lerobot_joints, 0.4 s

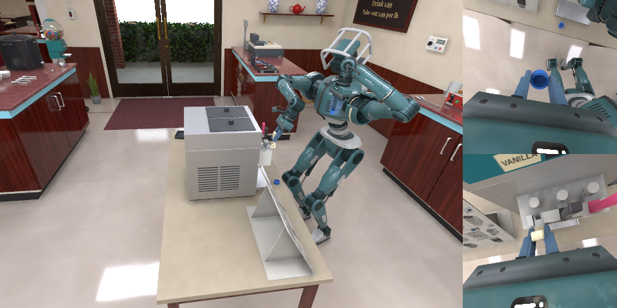R joints 104 -15 -100 61 81 -85 91, 532 124 298, 45 -12 -89, -26 -97 0, 17. L joints 137 63 -95 107 122 -115 36, 341 298 496, 5 -2 -100, -26 -97 1, 34. Torso joints 362. Base. Camera 1250 1161 944, -36 -78 -52, -92 40 3
{"right_j1.pos": 103.8, "right_j2.pos": -14.5, "right_j3.pos": -100.2, "right_j4.pos": 61.2, "right_j5.pos": 80.7, "right_j6.pos": -85.0, "right_j7.pos": 91.2, "right_grip.pos": 16, "left_j1.pos": 137.3, "left_j2.pos": 63.2, "left_j3.pos": -94.5, "left_j4.pos": 107.3, "left_j5.pos": 122.4, "left_j6.pos": -115.4, "left_j7.pos": 36.2, "left_grip.pos": 31, "t1.pos": 362.0, "forward.pos": 0.0, "left.pos": 0.0, "turn_left.pos": 0.0}

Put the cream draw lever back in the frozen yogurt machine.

{"right_j1.pos": 103.5, "right_j2.pos": -14.7, "right_j3.pos": -100.2, "right_j4.pos": 59.6, "right_j5.pos": 80.5, "right_j6.pos": -84.6, "right_j7.pos": 89.7, "right_grip.pos": 0, "left_j1.pos": 137.3, "left_j2.pos": 63.2, "left_j3.pos": -94.5, "left_j4.pos": 107.3, "left_j5.pos": 122.4, "left_j6.pos": -115.4, "left_j7.pos": 36.2, "left_grip.pos": 0, "t1.pos": 362.0, "forward.pos": 0.1, "left.pos": 0.0, "turn_left.pos": 0.0}
